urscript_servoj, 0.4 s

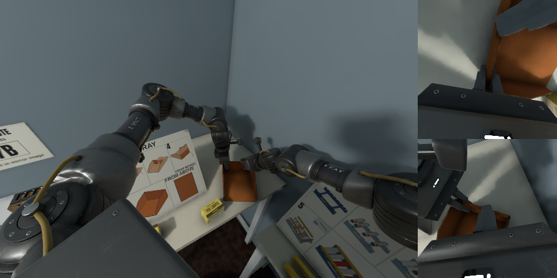R joints 88 -12 -115 60 -21 0 -76, 622 228 84, 32 66 -68, 91 -42 1, 0. L joints 97 39 -119 90 -53 5 -93, 583 295 35, 13 -17 -98, -82 -58 -1, 9. Torso joints 749. Base. Head 38 38. Camera 114 51 608, 63 48 -61, 61 -79 0
servoj([1.5379, -0.2108, -2.0135, 1.0487, -0.3658, -0.0038, -1.3280]) # right
rq_move(255) # right
servoj([1.6869, 0.6828, -2.0713, 1.5735, -0.9325, 0.0956, -1.6225]) # left
rq_move(234) # left
set_torso([0.749])
set_base([0.000, 0.000, 0.0000])
set_head([0.6564, 0.6552])

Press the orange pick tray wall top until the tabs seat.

servoj([1.5704, -0.2034, -2.0039, 1.0637, -0.4133, 0.0278, -1.3109]) # right
servoj([1.6901, 0.6827, -2.0698, 1.5768, -0.9334, 0.1000, -1.6240]) # left
rq_move(238) # left
set_torso([0.747])
set_base([0.000, 0.000, 0.0011])
